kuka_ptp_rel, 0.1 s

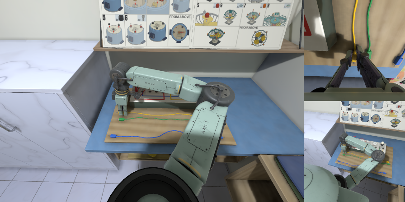R joints 40 94 -86 115 -83 86 163, 649 167 836, -1 12 -99, -100 -4 0, 12. Torso joints 617. Base. Camera 237 2 1348, 70 2 -72, 2 -100 0

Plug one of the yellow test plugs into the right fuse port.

PTP_REL {A1 0.07, A2 0.57, A3 1.33, A4 0.11, A5 0.60, A6 0.79, A7 -0.04}
GRIP(0.0)
